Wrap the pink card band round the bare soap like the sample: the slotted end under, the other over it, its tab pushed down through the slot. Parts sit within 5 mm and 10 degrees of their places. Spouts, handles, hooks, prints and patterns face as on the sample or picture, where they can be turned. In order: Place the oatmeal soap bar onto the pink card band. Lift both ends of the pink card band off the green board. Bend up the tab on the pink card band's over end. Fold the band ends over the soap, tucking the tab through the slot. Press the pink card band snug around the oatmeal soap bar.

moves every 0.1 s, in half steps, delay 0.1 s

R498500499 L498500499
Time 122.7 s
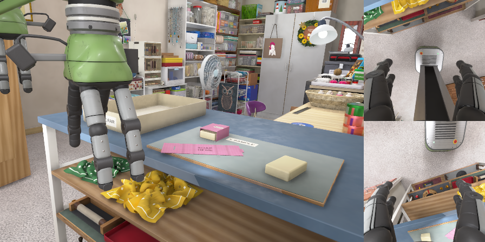C515 R475533329500600500445500583126t518426647i518574647m482574647r482426647e410497299 L413518387500600500555500417126t518574647i518426647m482426647r482574647e341483378

B503500500
B510498500
B520496500
B530494500
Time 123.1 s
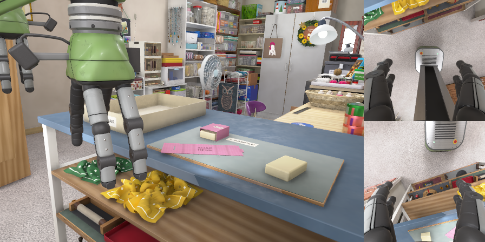C515 R477532330500600500445500583126t518426647i518574647m482574647r482426647e411497300 L414517387500600500555500417126t518574647i518426647m482426647r482574647e343483379

B539493500
B546492500
B552491501
B555490501
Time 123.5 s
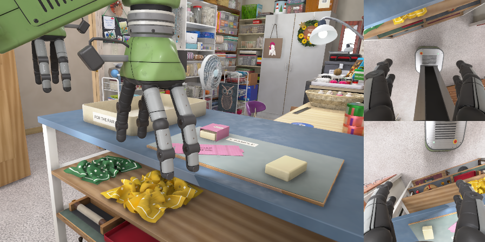C515 R494533337500600500445500583126t518426647i518574647m482574647r482426647e426497306 L432518395500600500555500417126t518574647i518426647m482426647r482574647e358483385

B557490500
B557490500
B555490500
R498498499 B552491500
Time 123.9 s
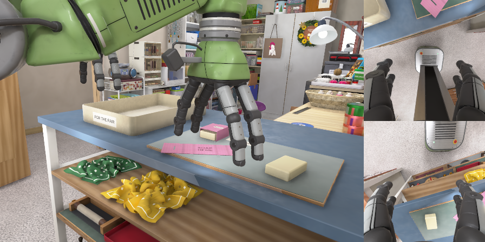C515 R518533347500600500445500583126t518426647i518574647m482574647r482426647e449497316 L455518405500600500556500417126t518574647i518426647m482426647r482574647e381483395

B547492500
B541493501
B532494501
B523496500
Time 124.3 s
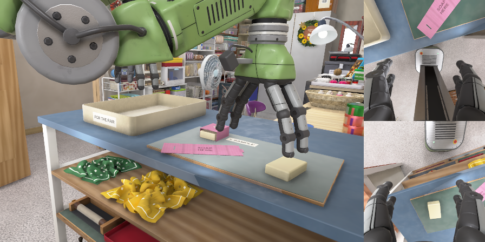C515 R536533356500600500444500583126t518426647i518574647m482574647r482426647e468497325 L474518413500600500556500417126t518574647i518426647m482426647r482574647e400483403

B513498500
hold
hold
hold
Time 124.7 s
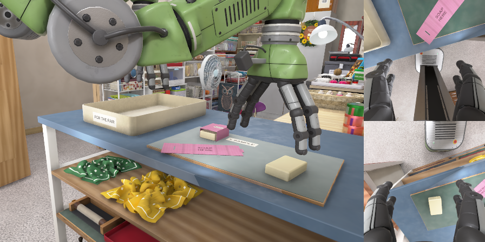C515 R540533358500600500444500583126t518426647i518574647m482574647r482426647e474497327 L478518415500600500556500417126t518574647i518426647m482426647r482574647e406483406

hold
hold
hold
hold
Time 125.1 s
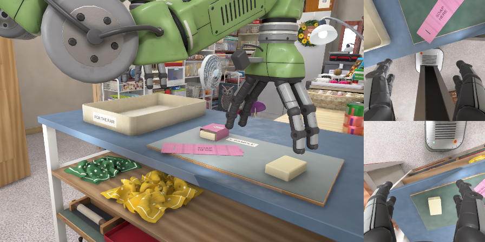C515 R540533357500600500444500583126t518426647i518574647m482574647r482426647e474497327 L477518415500600500556500417126t518574647i518426647m482426647r482574647e406483406

hold
hold
R499498502500492500500 L496502499500490500500
R504500509500484500500 L499508502499476502500
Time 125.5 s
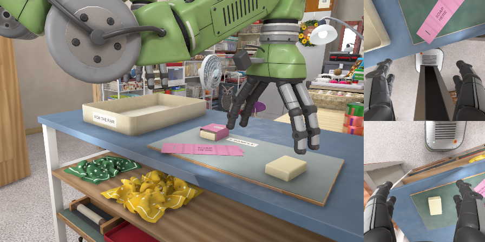C515 R540533358500600500444500583126t518426647i518574647m482574647r482426647e475497327 L477518415500600500556500417126t518574647i518426647m482426647r482574647e406483406

R510504515500476500500e509492504 L503512505498462501500
R516506519500468500500e511488507 L502516507498452501500
R518506525501458498500e516486508 L502522507497438503500
R519506530501450498500e520488511 L504526507495428503500
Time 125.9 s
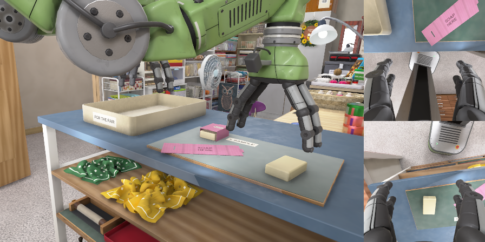C515 R543534361500600500428500569126t518426647i518574647m482574647r482426647e477495329 L478521416498600498579500439126t518574647i518426647m482426647r482574647e407485406

R519504530500448500500 L504526507496424501500
R521506528500446500500 L502526509496422501500
R521506530502446499500 L502526509494422500500e499522498
R521506530502448499500 L502526507494422498500e495518497
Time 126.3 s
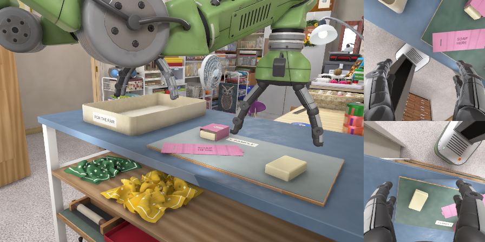C515 R548536368500600499406500535126t518426647i518574647m482574647r482426647e482493332 L479527418499600493600500492126t518574647i518426647m482426647r482574647e409490406

R521506530501448498500 L502526507496422499500
R521506530501448498500e512496509 L502526507496422499500e491528496
R519506530500448500500 L502526507495422497500
R520506528500448500500 L500526506495422497500
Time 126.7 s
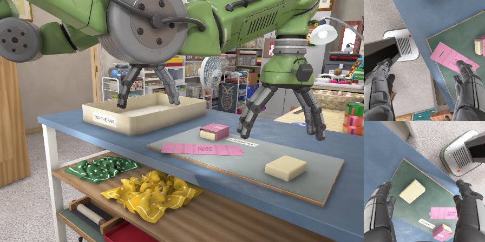C515 R553538375500600500400500496126t518426647i518574647m482574647r482426647e487492336 L480533420505599491587500549126t518574647i518426647m482426647r482574647e408496405

R521506528501448498500 L500526506497422497500
R521506530502448499500 L502526507497422495500e483522493
R518504527502452501500 L502524507497428495500
R515504522500458500500 L499520504497438495500
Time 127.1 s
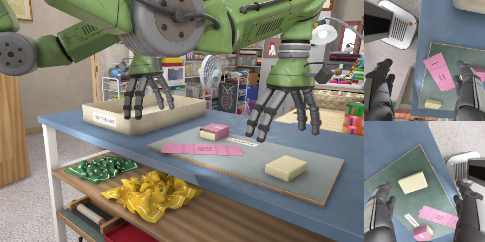C515 R558539382500600500409500458126t518426647i518574647m482574647r482426647e493490340 L481539421513599493546500589126t518574647i518426647m482426647r482574647e405503404

R514504518501466498500 L499516502499448496500
R510502515501472498500 L501514504499458498500
R508502510501480498500 L501510502499468498500
R504500507502486501500 L500506500501478498500
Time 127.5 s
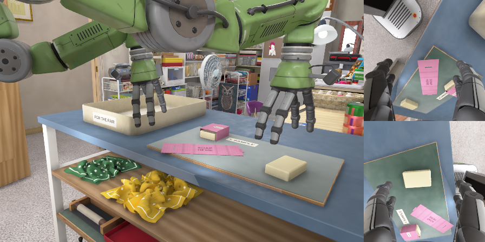C515 R561540386500600500423500437126t518426647i518574647m482574647r482426647e497488343 L482543423517598498511500599126t518574647i518426647m482426647r482574647e402507403

hold
R500498500501498498500 L498500499500498500500
R498498499
hold
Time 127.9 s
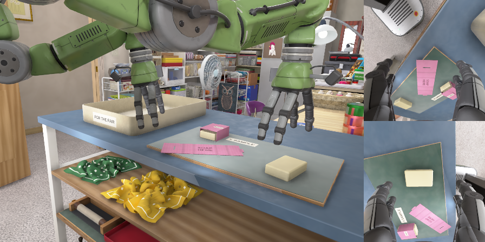C515 R561540386500600500426500433126t518426647i518574647m482574647r482426647e497488344 L482543423518598499504500600126t518574647i518426647m482426647r482574647e401508403

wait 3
L497498497
hold
hold
L498500499
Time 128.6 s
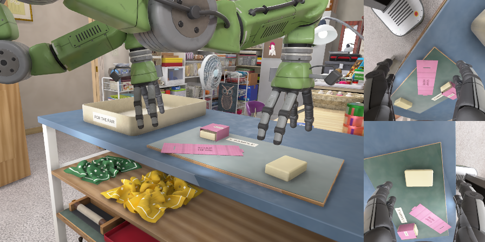C515 R561540387500600500426500433126t518426647i518574647m482574647r482426647e497488344 L482543423518598499504500600126t518574647i518426647m482426647r482574647e401508403

hold
R498502499 L498504499
R498516499e502514501 L498516499e500518500
R499532498e502532501 L498532499e502534501
R497540497e502544501 L498540499e502544501
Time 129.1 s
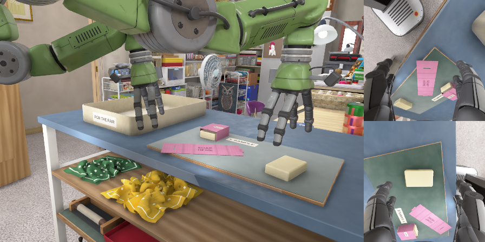C515 R561542387500600500426500433126t518426647i518574647m482574647r482426647e497489344 L482545423518598499504500600126t518574647i518426647m482426647r482574647e401509403

R498536499e502540501 L500538500e502540501
R498526499e502526501 L500526500e502526501
Re502508501 Le500510500
hold
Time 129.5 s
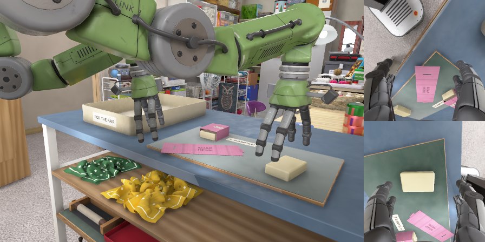C515 R561550386500600500426500433126t518426647i518574647m482574647r482426647e497497344 L482553423518598499504500600126t518574647i518426647m482426647r482574647e401517403

hold
hold
hold
R509498506t500504500i500496500m500496500r500504500 Lt500496500i500504500m500504500r500496500
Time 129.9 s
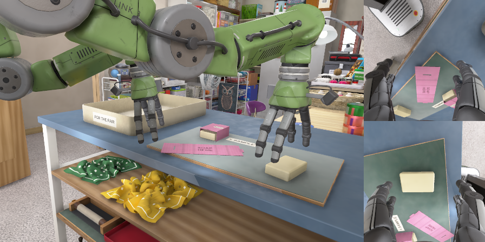C515 R561550386500600500426500433126t518426647i518574647m482574647r482426647e497497344 L482553423518598499504500600126t518574647i518426647m482426647r482574647e401517403

R520502511t500509500i500491500m500491500r500509500 Lt500490500i500510500m500510500r500490500
R520516511500502500500t500507501i500496501m500496501r500504501 Lt500488500i500512500m500512500r500488500
R513534507t500512503i500482504m500482504r500518504 Lt500490500i500511500m500511500r500489500
R505542503t500501499i500497499m500497499r500503499 Lt500493500i500511500m500511500r500489500
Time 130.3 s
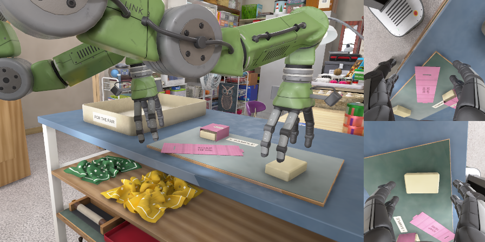C515 R564552388500600500425500433117t518434647i518567647m482567647r482433647e500497346 L482553423518598499504500600113t518564647i518436647m482436647r482564647e401517403

R500542500i500500498m500500498r500500498 Lt500495500i500511500m500511500r500489500
R498534499500502500500t500498498i500504497m500504497r500496497 Lt500495500i500511500m500511500r500489500
R498524499t500505501i500493501m500493501r500507501 Lt500494500i500504500m500504500r500496500
R498512499t500517503i500474502m500474502r500526502 Lt500493500i500504500m500504500r500496500
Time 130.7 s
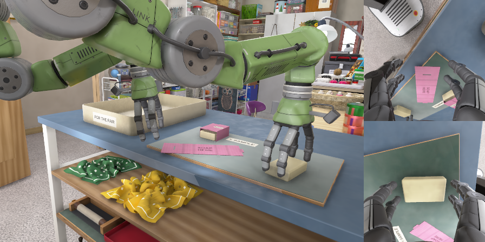C515 R565561389500600500425499434111t518436646i518563647m482563647r482437647e501500346 L482553423518598499504500600091t518556647i518449647m482449647r482551647e401517403

Rt500500499i500501500m500501500r500499500 Lt500499500i500504500m500504500r500496500
Rt500495498i500509498m500509498r500491498 Lt500492500i500520498m500520498r500480498
Rt500492498i500512498m500512498r500490498 Lt500498500i500501500m500501500r500499500
Rt500501500i500501499m500501499r500499499 Lt500494500i500503500m500503500r500497500
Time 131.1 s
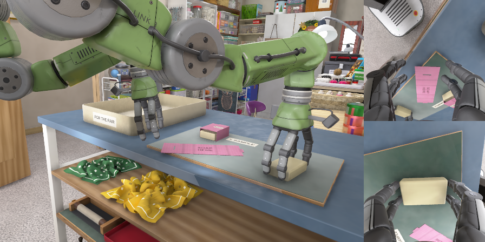C515 R565562389500600500425499434105t518439647i518560647m482560647r482440647e501501346 L482553423518598499504500600070t518548647i518461646m482461646r482539646e401517403

R498500499t500509500i500491499m500491499r500508499 Lt500500499i500491500m500491500r500509500
R498502499t500510500i500489500m500489500r500511500
Rt500505500i500495500m500495500r500505500 Lt500501500i500495500m500495500r500505500
R498500499t500498500i500498500m500498500r500502500
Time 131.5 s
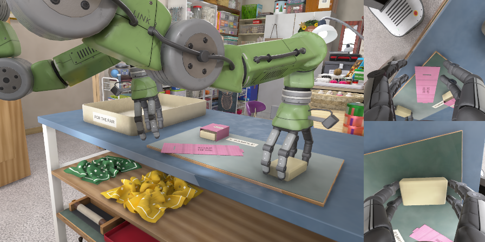C515 R565563389500600500425499434093t518445647i518554646m482554646r482445646e501501346 L482553423518598499504500600075t518546646i518455646m482455646r482545646e401517403

R499502498t500502501i500491501m500491501r500509501
Rt500508501i500483501m500483501r500517501
Rt500511500i500482500m500482500r500519500
R500496500t500510500r500519500
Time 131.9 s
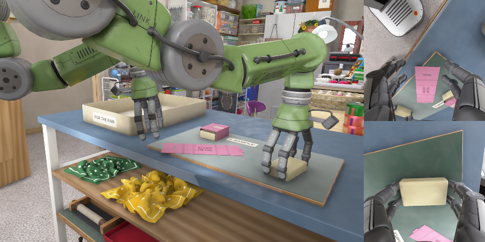C515 R565563389500600500425500434090t518445647i518552647m482552647r482446646e501501346 L482553423518598499504500600078t518547647i518453647m482453647r482547647e401517403

R500484500500496500500
R495468503500492500500
R475458516500484500500
R456454532500474500500i500484500
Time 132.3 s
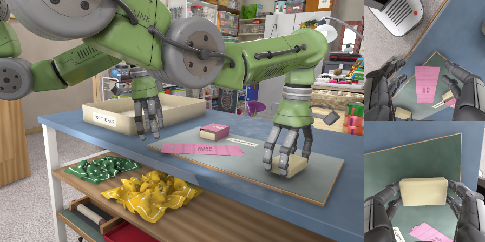C515 R565560389500600500426499432089t518446647i518551647m482551647r482447647e501500346 L482553423518598499504500600078t518547647i518453647m482453647r482547647e401517403

R438468546500466500500
R428484553500464500500t500508501i500485500m500485500r500518501
R425494557500464500500 L498500499
R425498559502464501500i500486500r500517501
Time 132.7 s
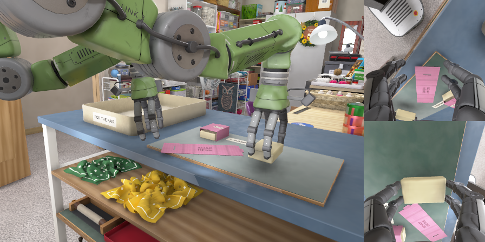C515 R553553398500600499444500417089t518446647i518551647m482551647r482447647e495498348 L482553423518598499504500600078t518547647i518453647m482453647r482547647e401517403

R425502557501464502500i500485500r500518500
R425504557499462502500t500509500i500484500m500484500r500519500
R425508557500462500500
R426510555502464501500
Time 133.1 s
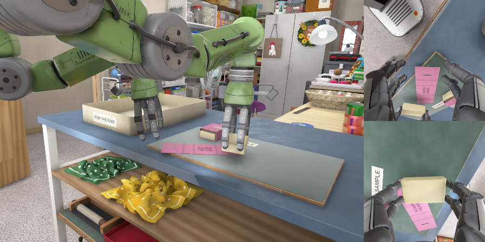C515 R536554411500600499469499405089t518446647i518551647m482551647r482447647e489498351 L482553423518598499504500600078t518547647i518453647m482453647r482547647e401517403

R436510547502470501500m500483500
R449512538502476501500
R465514524501484502500
R480514513
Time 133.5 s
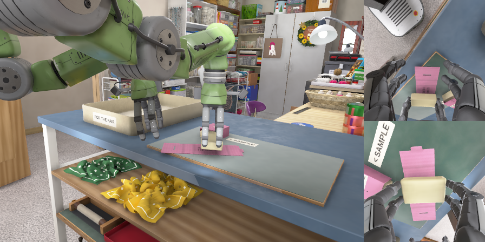C515 R522556422500600500492500400089t518446647i518551647m482551647r482447647e485499354 L482553423518598499504500600078t518547647i518453647m482453647r482547647e401517403

R490508506500498500500
hold
R501498498502500501500
hold
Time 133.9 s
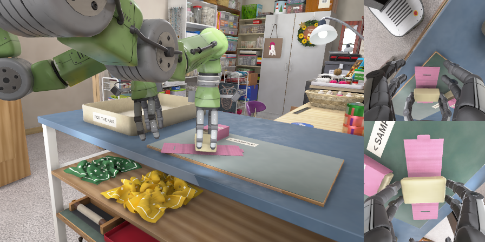C515 R520558424500600499496499400089t518446647i518551647m482551647r482447647e485500356 L482553423518598499504500600078t518547647i518453647m482453647r482547647e401517403

hold
R500500500500496500500
R500504500500490500500
R500508500500486500500
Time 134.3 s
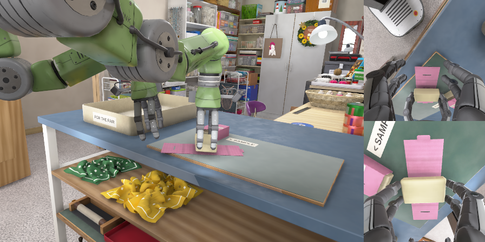C515 R520559424499600500497500400089t518446647i518551647m482551647r482447647e485500355 L482553423518598499504500600078t518547647i518453647m482453647r482547647e401517403

R498510499500484500500
R499510498501484498500
R499510498501486498500
R499512498500492500500
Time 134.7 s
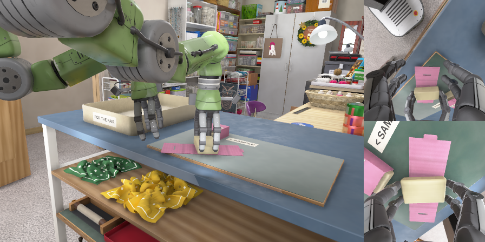C515 R520561424500600500509500400089t518446647i518551647m482551647r482447647e485500355 L482553423518598499504500600078t518547647i518453647m482453647r482547647e401517403

R499512498499496502500
hold
hold
R499514496t500504500i500492500m500492500r500509500 L502500501
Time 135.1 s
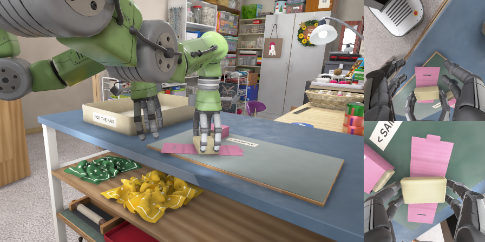C515 R520561424500600500512500401089t518446647i518551647m482552647r482447647e485500356 L481553423518598499504500600078t518547647i518453647m482453647r482547647e401517403

Rt500499500i500499500m500499500r500500501 L506500502501500502500
Ri500501500m500501500r500499500 L510500503500500506500
R499506498t500499500i500502500m500502500r500499500 L514502504500500506500
R499498498t500499500i500502500m500502500r500499500 L513506505500500506500
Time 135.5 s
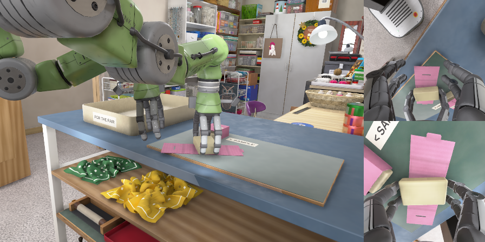C515 R520563424500600500512500401092t518444647i518553647m482553647r482444647e485501356 L483553423515599499504500600078t518547647i518453647m482453647r482547647e403517404

R501494498t500498500i500503500m500503500r500498500 L511508505500500506500
R513492497500502500500t500496500i500505500m500505500r500495500 L508510502500500508500
R530492496500506500500i500505500m500505500r500497500 L506512502500500508500
R547494494500508500500 L506514502500500506500
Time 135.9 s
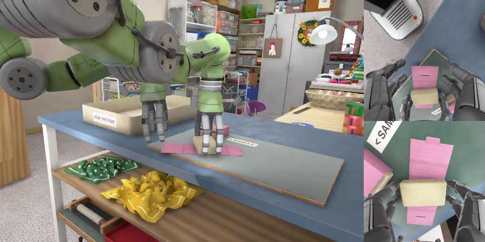C515 R522562424500600500511500401100t518441647i518557647m482557647r482441647e486500356 L485555425509600499504500600078t518547647i518453647m482453647r482547647e408517406

R560494493500510500500 L506516502500500506500
R566496493500512500500 L504516501502500507500
R566498494501512498500 L502516499502500507500
R564502494501510498500 L501514498500500506500
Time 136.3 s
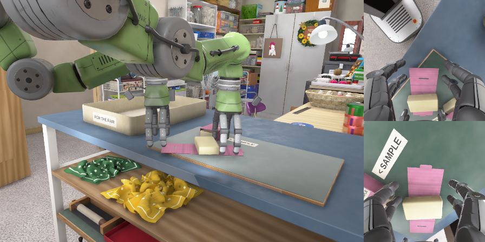C515 R536561423499600500503500400103t518440647i518559647m482559647r482440647e492499359 L486559425504600500504500600078t518547647i518453647m482453647r482547647e412517406

R560506491501510498500 L499510498500500506500
R545508493501508498500 L498506499
R526510496500506500500 L501504498499500502500
R511506497 L499502498
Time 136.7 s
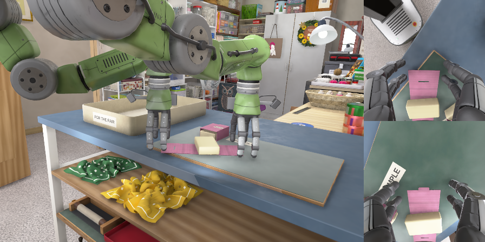C515 R547563422500600500496500400103t518440647i518559647m482559647r482440647e498497362 L487561425500600500504500600078t518547647i518453647m482453647r482547647e414517407

hold
hold
hold
R489492503t500508500i500495500m500495500r500505500
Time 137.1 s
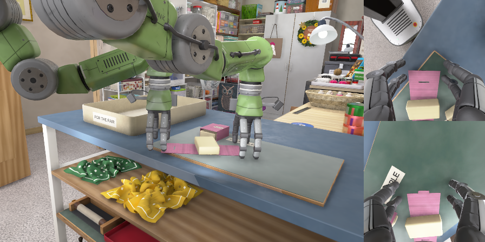C515 R548563422499600500496500400103t518440647i518559647m482559647r482440647e500497362 L486562425500600500504500600078t518547647i518453647m482453647r482547647e414517407

R480488507t500513500i500489500m500489500r500511500
R467490506i500489500m500489500r500511500
R459496506t500499500i500497500m500497500r500503500
R457500507t500502500i500493500m500493500r500507500
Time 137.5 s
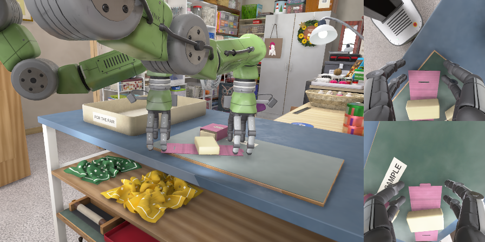C515 R543562423500600500496500400081t518452647i518549647m482549647r482450647e497497362 L487562425500600500504500600078t518547647i518453647m482453647r482547647e414517407

R461500508t500497500i500498500m500498500r500503500
R470500504t500502500
R479500501i500497500m500497500r500503500
R484500500t500507500i500490500m500490500r500510500
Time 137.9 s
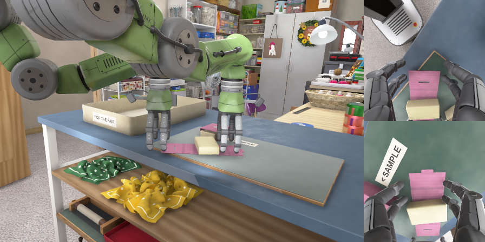C515 R536562425500600500496500400080t518450647i518546647m482546647r482453647e493499361 L486562425500600500504500600078t518547647i518453647m482453647r482547647e414517407

R488500499t500511500i500484499m500484499r500516499
R492500498t500501500i500504500m500504500r500496500
Rt500496500r500491500
R509498498
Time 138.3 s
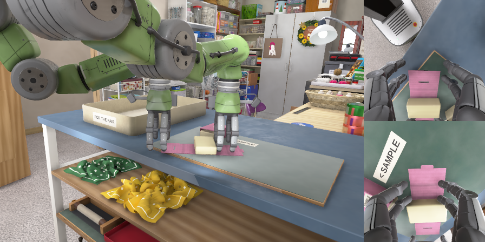C515 R534562425500600500496500400067t518457647i518540647m482540647r482460647e492499360 L487562425500600500504500600078t518547647i518453647m482453647r482547647e414517407

R522496495
R537496491
R548496490
R546498489
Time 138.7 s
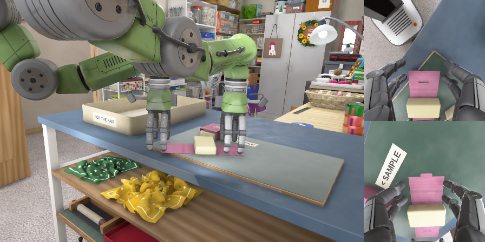C515 R540562424499600500496500400078t518453647i518547647m482547647r482453647e494498361 L486562425500600500504500600078t518547647i518453647m482453647r482547647e414517407

R537498491
R524498494
R516498496
hold
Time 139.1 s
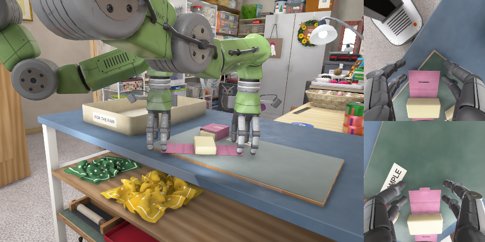C515 R547562423499600500496500400078t518453647i518547647m482547647r482453647e499497362 L487562425500600500504500600078t518547647i518453647m482453647r482547647e414517407

R501498498
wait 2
R499502498 L498504499
R501506498 L496508499
R501508498 L496508499
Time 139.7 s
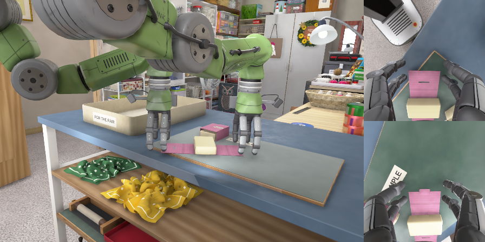C515 R548562422499600500496500400078t518453647i518547647m482547647r482453647e500496363 L486562425500600500504500600078t518547647i518453647m482453647r482547647e414517407

R501508498 L496508499
R501508498 L497508497
R500506500 L499506498
hold
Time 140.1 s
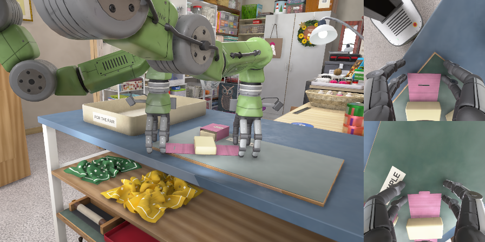C515 R548564422499600500496500400078t518453647i518547647m482547647r482454647e500497363 L486564425500600500504500600078t518547647i518453647m482453647r482547646e413518407

R501506498 L498504499
hold
hold
R499504498t500506500i500494500m500495500r500505500 Lt500494500i500506500m500506500r500494500
R499502498t500511500i500489500m500489500 L501502498t500490500i500510500m500510500r500489500
